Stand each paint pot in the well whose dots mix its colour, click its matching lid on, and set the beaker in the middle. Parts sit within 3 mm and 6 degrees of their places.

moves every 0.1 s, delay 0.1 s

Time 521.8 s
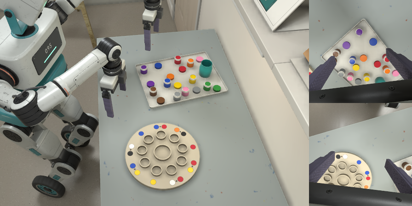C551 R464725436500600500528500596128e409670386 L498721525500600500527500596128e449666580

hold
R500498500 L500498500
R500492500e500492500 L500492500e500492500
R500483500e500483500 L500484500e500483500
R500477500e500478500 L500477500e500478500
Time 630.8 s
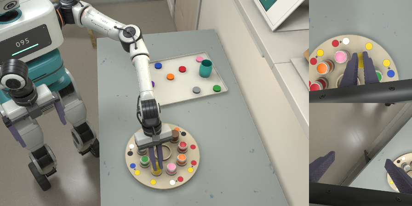C551 R411702385500600500579500561128e337646377 L503761384511594468406500467013e479680477

L499514501
L499518502
L499520502
L499520502
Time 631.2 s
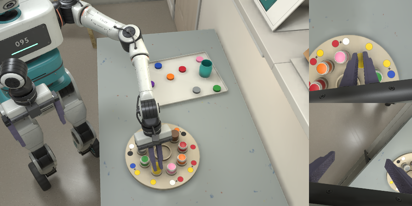C551 R410702386500600500579500561128e337646377 L503761384512593467406500467013e479681477

L499521502
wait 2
L499515502
L499507502
L499494502
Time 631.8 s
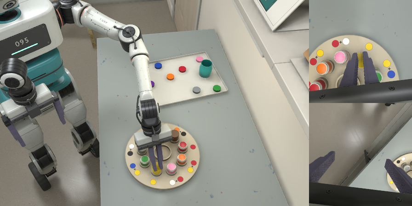C551 R410702386500600500579500561128e337646377 L503761384512594467406500467013e479681477

L501481504501500500535
L507473515500500500500
L512478529501501501500
L517490540
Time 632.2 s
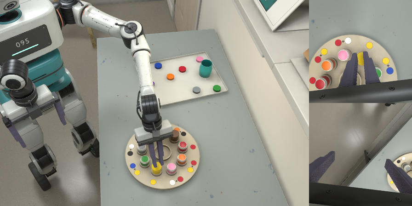C551 R410702385500600500579500561128e337646377 L504755387512594468406500467026e481676480

L519500546502501501500e516493539
L521505549502502501500e513494540
L521505549502502501500e511499539
L520506550502501501500e509501539
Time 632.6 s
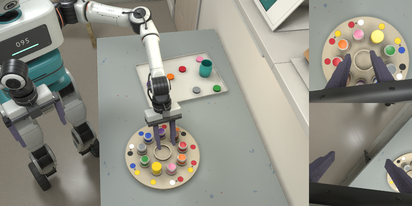C551 R411702385500600500579500561128e337646377 L514753409510595470405500469048e489673502

Re501502499 L520505549502501501500
L521505549502501501500
L521505549503501501500
L521505549502502500500
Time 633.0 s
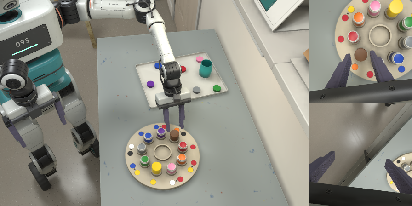C551 R411702385500600500579500561128e337647376 L524755430508596472404500471048e492674519

L520505549502502500500
L521505549502501501500
L521505549502501501500
L521505549502501501500
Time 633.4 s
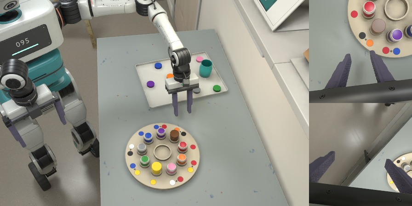C551 R411702385500600500579500561128e337647376 L532757449507596474404500473048e491675530

L520505549502501500500e495500521
L521505549502501500500
L521504548502501500500
L521505549503501501500
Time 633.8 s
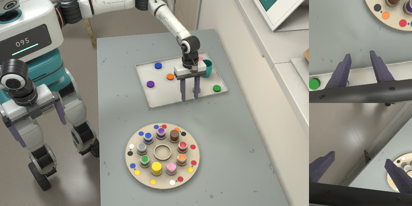C551 R411702385500600500579500561128e337647376 L542759471506597477403500474048e489676541

L520506547502501501500
L517513541502501500500
L514521533
L508525518501501500500
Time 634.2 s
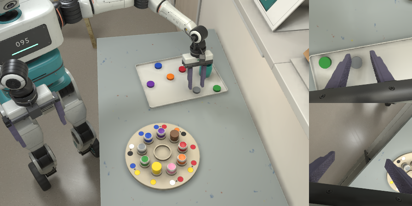C551 R411702385500600500579500561128e337647376 L551763491505598479403500476048e487678546

L503525506
L501519500
L500511500
L500505500
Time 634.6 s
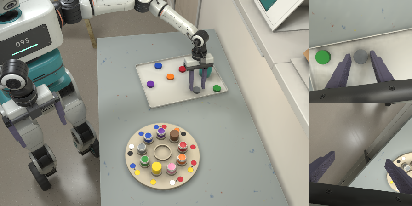C551 R411702385500600500579500561128e337647376 L553773496505598480403500477048e488681543

hold
hold
hold
L500502500
L500504500500500500485
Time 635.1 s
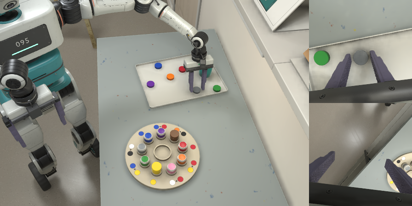C551 R411702385500600500579500561128e337647376 L553774496505598480403500477048e488682543

hold
hold
hold
hold
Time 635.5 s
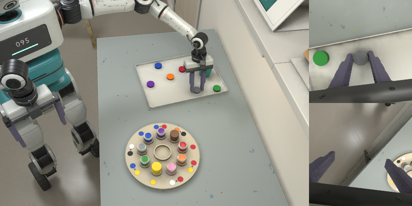C551 R411702385500600500579500561128e337647376 L553775496505598480403500477038e488682543

hold
L500500500500500500493
L500500500500500500504
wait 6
L500494500
L499487499
L497479495
L492475489
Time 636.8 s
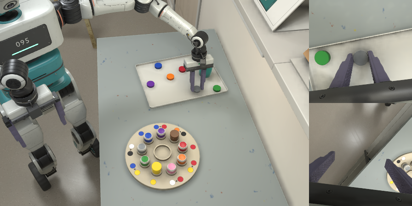C551 R411702385500600500579500561128e337647376 L553772495505598480403500477038e488681544

L484480478500501500500
L476487468500502500500
L472491461500503500500e502494497
L470493458500503501500e504494492
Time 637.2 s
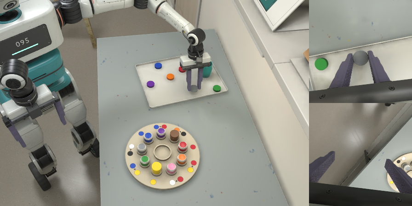C551 R411702385500600500579500561128e337647376 L544763484505598480402501479038e487678546

L468494456500503501500e504495488
Re500500501 L468495457500503500500e505496486
L469494457499503500500e505495483
L469494457499503501500
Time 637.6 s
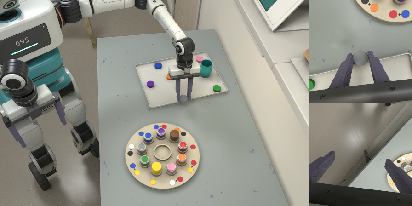C551 R411702385500600500579500561128e337646376 L532761468504598480401501483038e488676541

L469493457500503501500
L469494457500503500500
L469494458500504500500
L469494458
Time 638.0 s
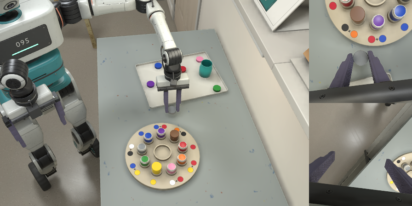C551 R411702385500600500579500561128e337647377 L518758449503598480401501487038e491674531

L469494457499503500500
L469494457499503500500e500492466
L469494457499503500500e499494462
L470493458500503500500e497497462
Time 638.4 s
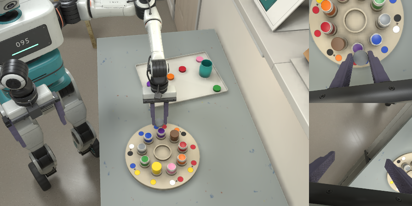C551 R411702385500600500579500561128e337647377 L504756431502598479400500492038e491672517

L471495461500503501500e495498464
L474498465e493497466
L481505473499502500500e494500474
L488512483e496506482
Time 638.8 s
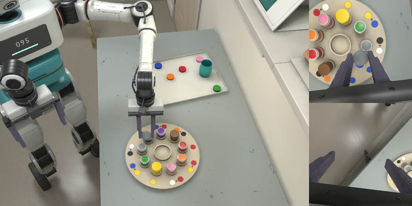C551 R411702385500600500579500561128e337647377 L491754413500598480400500496038e489671500

L494513492e498507490
L498510497e499505495
L500505500e500502498
Le501503500
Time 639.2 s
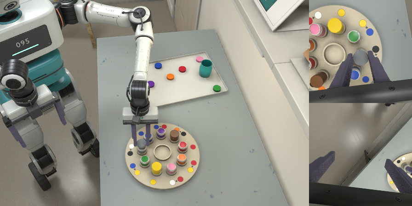C551 R411702385500600500579500561128e337647377 L487758409501598479400500497038e487673495

hold
hold
L500504500
L500506500
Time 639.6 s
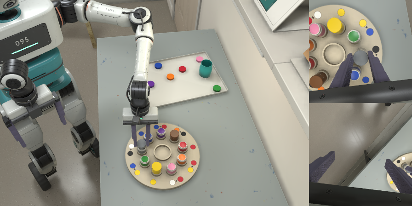C551 R411702385500600500579500561128e337646376 L487759409501598479400500497038e488673495

L501509500
L501509500
L500508500
L500506500500500500510
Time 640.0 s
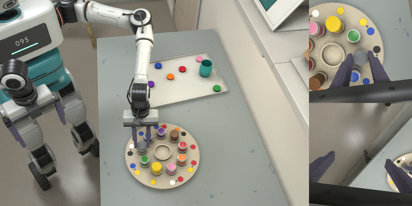C551 R411702385500600500579500561128e337646376 L487762409500598479400500497038e488675495

L500503500500500500507
hold
hold
L500501500
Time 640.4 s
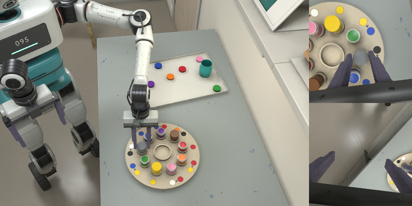C551 R411702385500600500579500561128e337646376 L487764409501598479400500497048e487676495

hold
hold
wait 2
L500496498
L500492495
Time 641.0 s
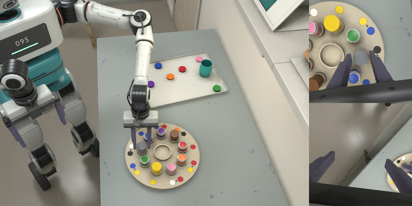C551 R411702385500600500579500561128e337646376 L488763408501598479400500497045e487676495

L500492495
L499494496
hold
hold
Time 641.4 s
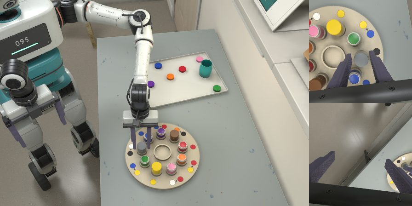C551 R411702385500600500579500561128e337646376 L487761407501598479400500497045e487675493

hold
L501500500500500500468
hold
L500500500
hold
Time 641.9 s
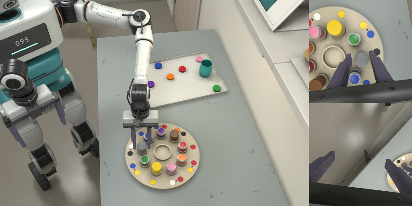C551 R411702385500600500579500561128e337646376 L488760407501598479400500497044e487675493

hold
hold
L500501500
L500503500
L500506500
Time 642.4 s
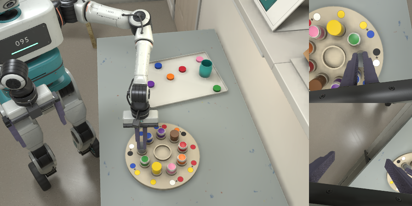C551 R411702385500600500579500561128e337646376 L487761407501598479400500497013e487675493

L500508501
L500510501
L500514501
L499516502
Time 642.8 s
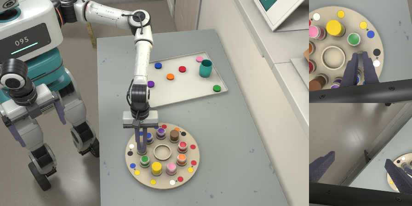C551 R410702386500600500579500561128e337646376 L487761407501598478400500497013e487675493

L499517502
L499517502
hold
hold
L499511502
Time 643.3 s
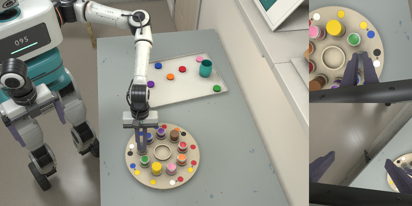C551 R410702386500600500579500561128e337646376 L487762407501598478400501497013e487676493

L499503502
L500491507501501500500
L500481514501502500535
L501482529502504500500
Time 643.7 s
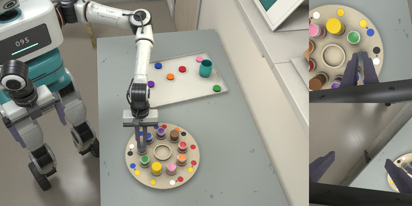C551 R411702385500600500579500561128e337646376 L488758410501598480400501499013e488673496

L503494543503505501500
L505503552503506501500
L504505555503507500500e505498546
L503506556504507500500e502498544
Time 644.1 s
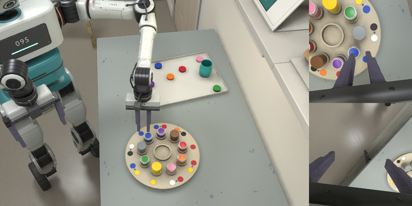C551 R411702385500600500579500561128e337646376 L490757431499599484400501508047e491672515

L503506555504507500500
L504508556504507500500
L504507556504507500500
L504506555504506500500
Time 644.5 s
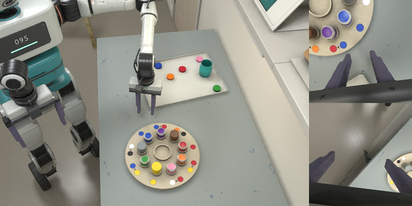C551 R411702385500600500579500561128e337645376 L492760456498599489402500518048e490673536

L504506555504506500500
L504506555504507499500
L504506556504507499500
L504506555504506499500e477511541
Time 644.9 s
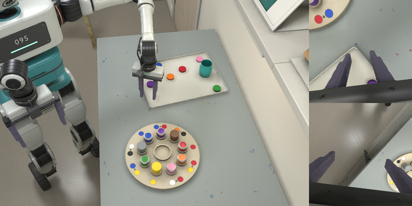C551 R411702385500600500579500561128e337645376 L494762480499600494404501528048e483675556

L504507554504506499500e475511539
L504509550504506499500e474508533
L503512544504505500500e477506526
L502518530503504500500
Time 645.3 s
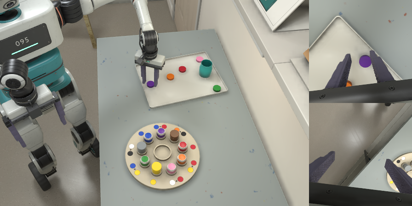C551 R411702385500600500579500561128e337646376 L495766500500600498407500536048e474678569

L501522515
L500519506
L500512501
L500506500
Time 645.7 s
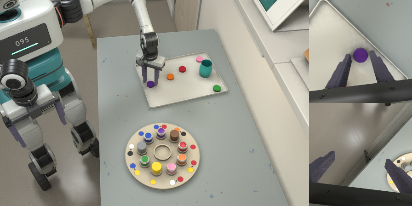C551 R411702385500600500579500561128e337646376 L496774506500600500408500538048e471680572

hold
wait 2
L500502499
L500504499500500500485
hold
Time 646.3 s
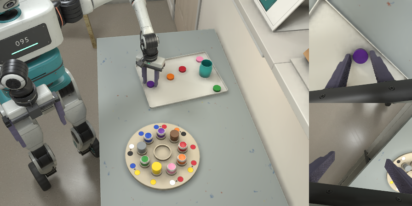C551 R411702385500600500579500561128e337646376 L496775506500600500408500538048e472679571

L500501500
hold
hold
hold
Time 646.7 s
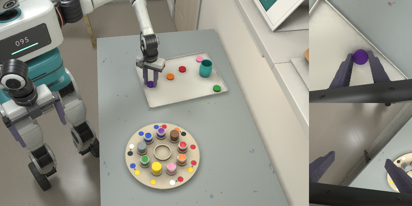C551 R411702385500600500579500561128e337646376 L496776506500600500408500538038e472679571

hold
L500500500500500500493
L500500500500500500504
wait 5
L500495500
L500488499
L501480495
L502476490
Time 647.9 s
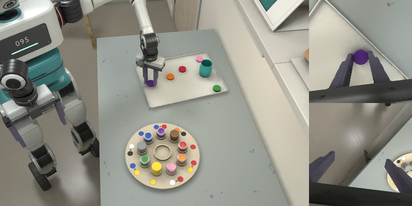C551 R411702385500600500579500561128e337646376 L496772506500600500408500538038e471679572

L504479477
L506485465
L507490457
L508491452
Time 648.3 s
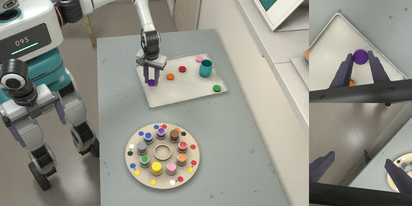C551 R411702385500600500579500561128e337646376 L498764494500600501408500538038e480677561

L508492451e523490456
L508492451e520489455
L509492451e517491453
L508492451e513492454
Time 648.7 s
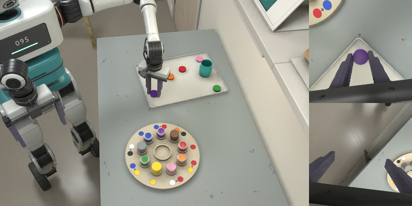C551 R411702385500600500579500561128e337646376 L501761475500600501408499538038e487674546

L508492451
L509492451
L508492451
L508493452
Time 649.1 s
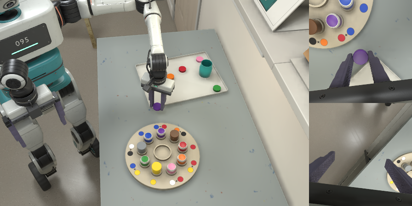C551 R411702385500600500579500561128e337646376 L504757450499600501408499538038e491671519

L507494456
L507496461
L505504471
L504511481
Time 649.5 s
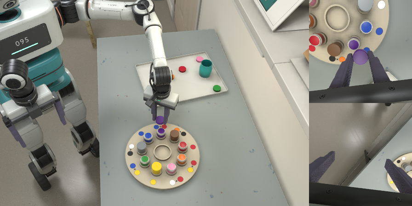C551 R411702385500600500579500561128e337646376 L507755432499600501408499538038e489672501

L502513491
L501509497
hold
L500501500
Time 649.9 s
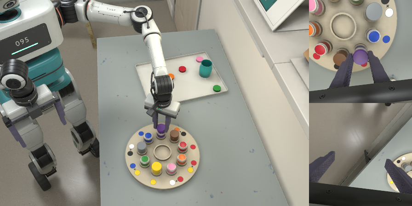C551 R411702385500600500579500561128e337646376 L507759428500600501408500538038e489674498

hold
hold
L500503501
L500506500
L501508500
